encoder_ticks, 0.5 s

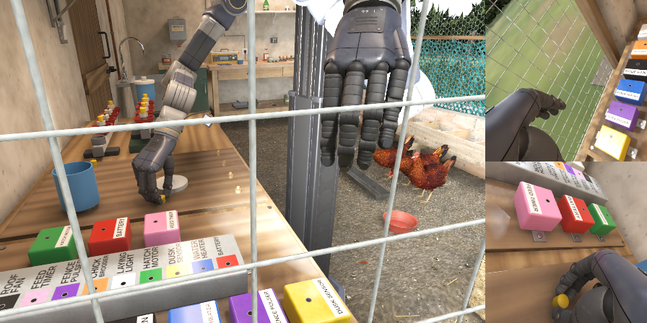R joints -1 39 -76 74 12 -58 46, 446 135 876, 0 0 -100, 84 54 0, 13, tips 15 33 125, 24 61 125, 6 61 125, -10 40 66, -21 39 59. L joints 100 45 -48 109 38 -97 10, 322 552 1110, 0 0 -100, -77 -64 0, 96, tips 15 12 123, 21 -106 124, 4 -106 125, -13 -107 122, -28 -104 102. Torso joints 705. Base. Camera 578 801 1221, -43 -82 -38, -88 47 -2
2040,2491,1180,2890,2182,1392,2574,13,15,33,125,24,61,125,6,61,125,-10,40,66,-21,39,59,3189,2561,1499,3293,2481,950,2157,96,15,12,123,21,-106,124,4,-106,125,-13,-107,122,-28,-104,102,705,0,0,2048

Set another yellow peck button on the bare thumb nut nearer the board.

2076,2497,1172,2940,2191,1353,2569,0,16,44,122,23,57,124,6,56,124,-10,40,63,-20,39,56,3190,2558,1498,3294,2480,951,2156,96,15,12,123,21,-106,124,4,-106,125,-13,-107,122,-28,-104,102,706,0,0,2048
